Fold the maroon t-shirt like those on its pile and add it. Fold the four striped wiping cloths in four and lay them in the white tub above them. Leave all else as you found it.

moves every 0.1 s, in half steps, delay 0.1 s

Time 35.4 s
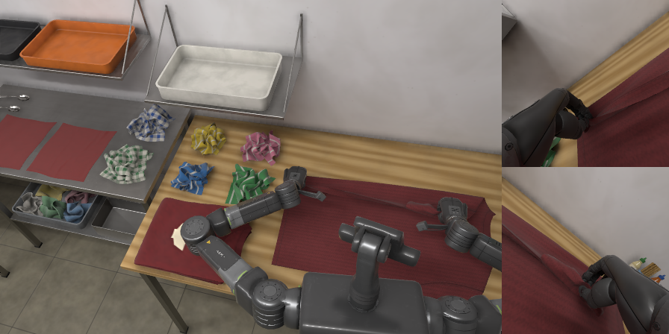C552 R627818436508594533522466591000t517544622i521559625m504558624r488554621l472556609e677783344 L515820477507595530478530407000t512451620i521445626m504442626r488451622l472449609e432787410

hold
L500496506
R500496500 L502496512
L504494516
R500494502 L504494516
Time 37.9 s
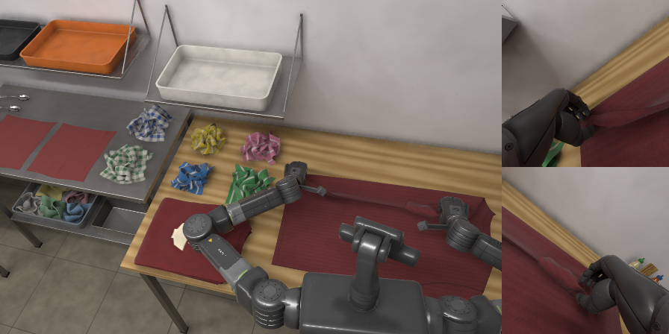C552 R627816435508594533522466591022t515528624i521565625m504565625r487566621l473568609e677783344 L515818481507595530478531408022t515472624i521435625m504435625r488435621l472433609e433785412

R498494494i500504500m500504500 L498496494l500496500
L498496496
R498496498 Lt500502500
hold
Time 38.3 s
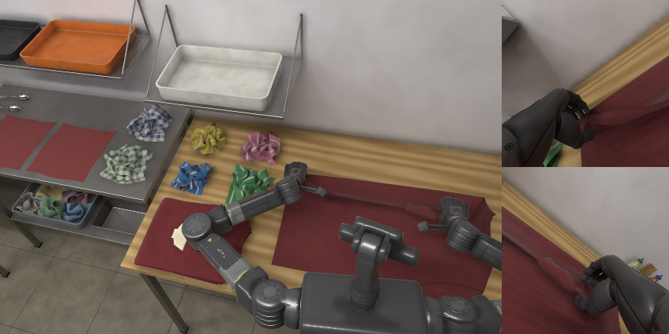C552 R627816435508594533522466591031t515524624i521570625m504570625r487570621l473572609e677782343 L515817480507595530478531408031t515476624i521430625m504430625r488430622l472428609e433785411

hold
R498498498
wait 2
R498496506494500502500t500499500i500501500m500501500r500501500l500501500 L498496500494500502500t500501500i500499500m500499500r500499500l500499500
R496492512488500504500t500498500i500502500m500502500r500502500l500502500 L500494502486500504500t500503500i500497500m500497500r500497500l500497500
R494488522478500506500t500497500i500503500m500503500r500503500l500503500 L500490504478500506500r500497500
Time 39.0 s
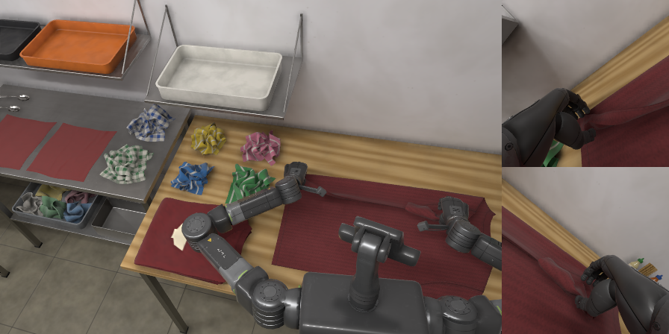C552 R626815435507595531523468592032t515523624i521570625m504570625r487571621l473573609e677783346 L515817480506596528478529407032t515476624i521430625m504430625r488430622l472427609e434784412

R492486526470500508500 L502490504472500506500t500503500i500497500m500497500r500497500l500497500
R490486528466500508500t500497500i500503500m500503500r500503500l500503500 L502490506470500508500t500503500i500498500m500497500r500497500l500497500
R490490526466500508500 L502492504468500508500t500503500i500498500m500497500r500497500l500497500
R490492522466500508500t500496500i500504500m500504500r500503500l500504500 L500494504468500508500t500504500i500497500m500497500r500497500l500497500
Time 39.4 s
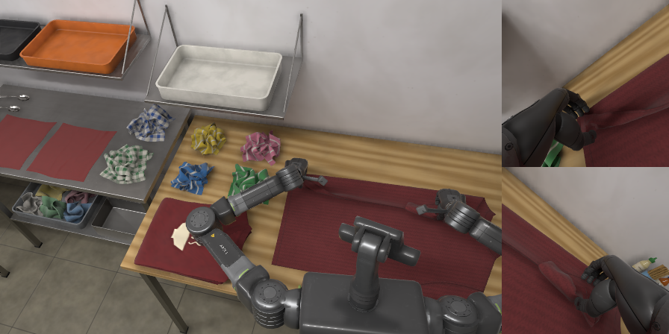C552 R625814440503599511524489597038t515520624i521574625m504574625r487574622l473576609e674784358 L515816481502600509477509403039t515480624i521426625m504426625r488425622l472423609e439781417

R490494518466500510500t500498500i500502500m500502500l500502500 L500496502470500508500
R490498514472500508500t500496500i500503500m500503500r500503500l500503500 L500498502474500508500t500503500i500497500m500497500r500497500l500497500
R490502512476500506500 L500500500478500506500t500502500e528484516
R492514510484500504500t500497500i500503500m500503500r500503500l500503500 L500508498484500504500t500503500i500497500m500497500r500497500l500497500
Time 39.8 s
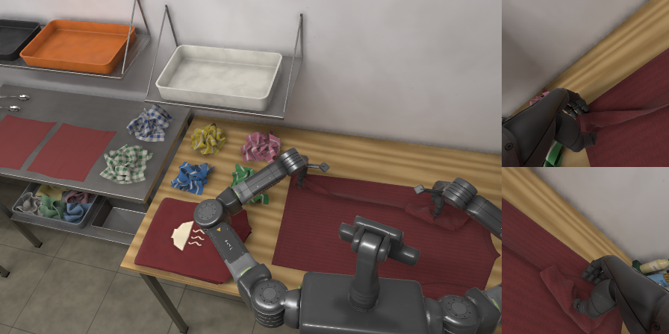C552 R622814443497599489523511597045t514517624i521577625m504577625r487577622l472579609e670783368 L515816481497599489477489403046t515484624i521423625m504423625r488422622l472420609e445778421

R492520508490500502500 L498516496488500502500
R492524504492500502500t501498500i500502500m500502500r500502500l500502500 L496518494492500502500t500502500i500498500m500498500r500498500l500498500
R494518502494500502500 L496514492494500502500
R496512494m500501500r500501500l500501500 L496506486496500502500
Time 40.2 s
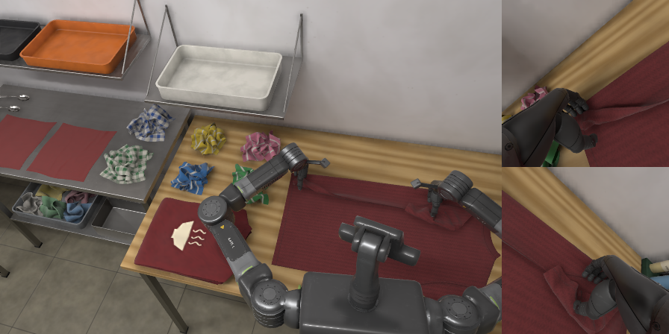C552 R621818444495598481523519595050t515514624i521579625m504580625r487580621l472582609e668785371 L515819480496598481477481405051t515486624i521420625m504420625r488420622l472418610e446778421

R498504486498500500500t500499500 L496502482
R498500474 L494500478
R498498466 L492500474
R497500458 L490498470
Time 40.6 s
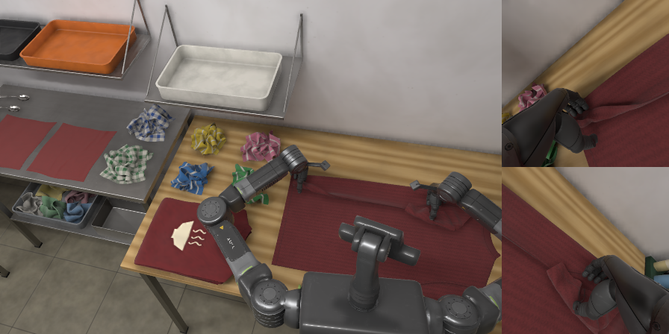C552 R621819441495598480523521595052t515514624i521580625m504580625r487580621l472583609e669785369 L514820476495598480477479405052t515486624i521420625m504420625r488419622l472417610e444778420

R497498454 L490498468
R497498448 L490498466
R497498448 L490498466
R497498448 L492498466
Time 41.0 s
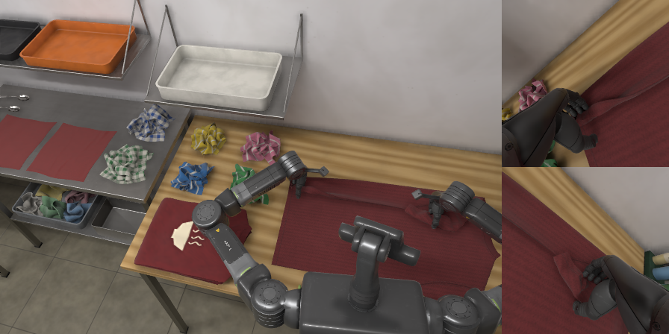C552 R620819432495598480523521595052t515513624i521580625m504580625r487580621l472583609e672784362 L513820470495598480477479405052t515486624i521420625m504419625r488419622l472417610e440779418

R495498454 L492498470
R496498470 L494498480
hold
hold
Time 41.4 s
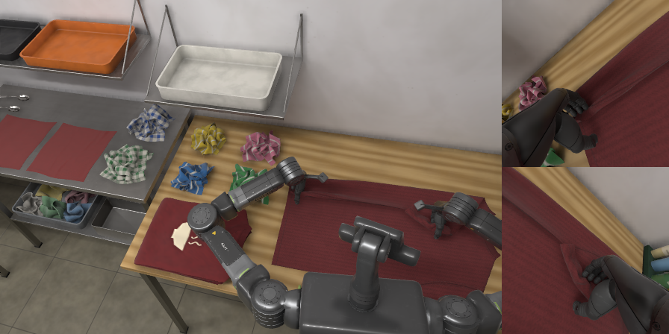C552 R620819424495598480523521595052t515513624i521580625m504580625r487580621l472583609e674783358 L512820465495598480477479405052t515486624i521420625m504419625r488419622l472417610e438779416

hold
hold
R498496486 L500494498
R498498476 L500490498
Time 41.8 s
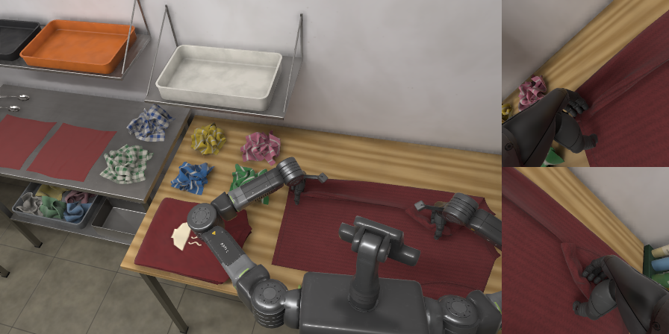C552 R620819424495598480523521595052t515513624i521580625m504580625r487581621l472583609e674783358 L512820465495598480477479405052t515486624i521420625m504419625r488419622l472417610e438779416

R496498466 L498490494
R497498464 L496494486
R497498462 L492498476
R497498460 L490500466
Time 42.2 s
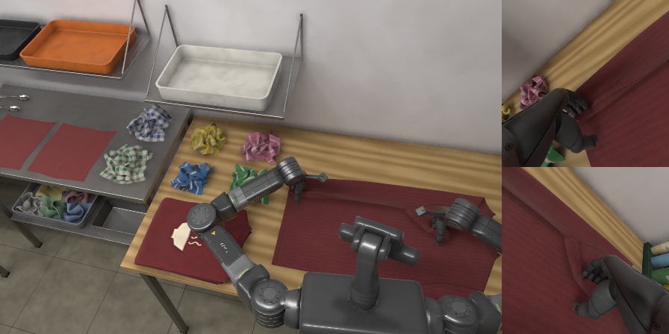C552 R619819418495598480523521595052t515513624i521580625m504580625r487581621l472583609e676782352 L511819464495598480477479405052t515486624i521420625m504419625r488419622l472417610e437779415

R495498458 L489500464e480496486
R493498458 L491500464e482494486
R495500460 L490500468
R495498462 L492500470
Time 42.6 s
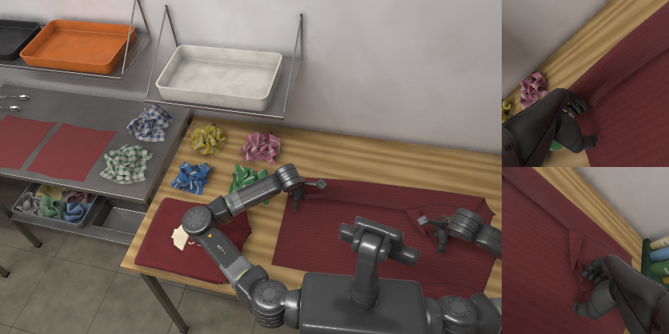C552 R619819410495598480523521595052t515513624i521580625m504580625r487581621l472583609e677780347 L510819457495598480477479405052t515486624i521420625m504419625r488419622l472417610e433778412

R495498462 L492500472
R496498472 L492498474
hold
R498498496 L498498492
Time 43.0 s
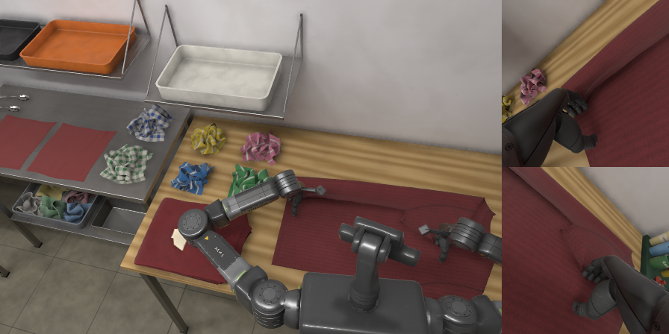C552 R618819404495598480523521595052t515513624i521580625m504580625r487581621l472583609e677779342 L508819452495598480477479405052t515486624i521420625m504419625r488419622l472417610e431778411

hold
hold
hold
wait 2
R500488504 L504486506
